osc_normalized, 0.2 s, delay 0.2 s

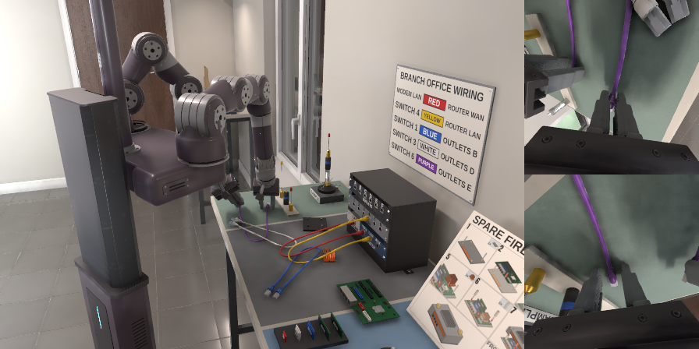R 490 13 17, 27 23 -93, -65 76 0, 32. L 410 86 35, 59 -8 -81, -60 63 -50, 12. Base. Camera -544 -1020 735, 65 66 -38, 71 -70 -2

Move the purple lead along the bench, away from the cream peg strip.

[0.000, 0.001, 0.000, 0.000, 0.000, 0.000, 0.32, -0.002, 0.000, 0.001, 0.000, 0.000, 0.000, 1.00, 0.000, 0.000, 0.000]
